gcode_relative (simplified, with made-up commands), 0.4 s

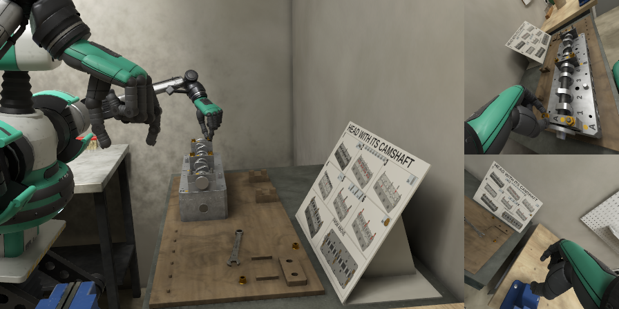R 348 -346 1215, 0 0 -100, 100 1 0, 30, tips 15 16 125, 15 78 126, 6 44 74, -10 40 66, -22 39 59. L 457 563 1013, 4 -5 -100, -58 81 -6, 3, tips 15 -34 124, 16 -58 125, 6 -45 63, -10 -42 56, -22 -42 51. Base. Camera 461 -945 1341, 5 97 -26, 100 -6 -5

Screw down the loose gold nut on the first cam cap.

T1 G91 G1 X0.0 Y0.0 Z0.0 A0.0 B0.0 C0.0 S30.4
T2 G91 G1 X0.2 Y0.9 Z1.1 A0.5 B0.5 C25.6 S2.5
T2 M100 (thumb) 1.7 4.8 1.4
T2 M100 (index) -0.3 -2.0 -0.3
T2 M100 (middle) 0.1 0.2 -0.2
T2 M100 (ring) 0.4 1.7 0.4
T2 M100 (little) -0.6 0.5 0.2
